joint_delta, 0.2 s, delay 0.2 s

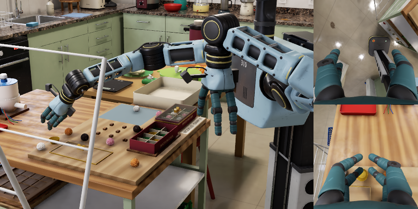R joints 81 33 -93 55 -129 64 -17, 707 -363 92, 48 -39 -78, -62 -78 1, 12, tips 18 -14 131, 19 14 131, -19 14 131, -19 -14 131. L joints 150 79 -114 132 -58 108 -34, 303 279 313, 0 0 -100, 0 -100 0, 112, tips 19 66 131, 19 -66 131, -19 -66 131, -19 66 131. Torso joints 735. Base. Camera 676 1239 708, -22 -92 -33, -97 23 0

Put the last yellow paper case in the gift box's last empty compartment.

R491479500454496482503499t500500500i500500500m500500500r500499500 B500500500
